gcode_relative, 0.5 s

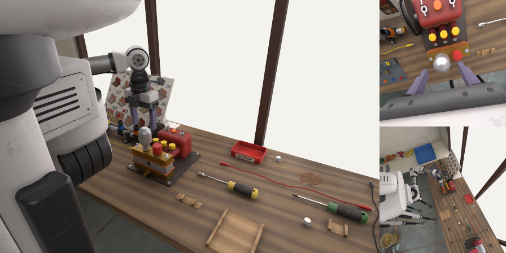R 584 138 207, 0 0 -100, -4 -100 0, 72. Base. Camera 51 -349 567, 77 44 -47, 49 -87 0

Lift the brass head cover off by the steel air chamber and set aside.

G91 G1 X-1.8 Y1.7 Z-49.3 A0.0 B0.0 C0.5 S72.3
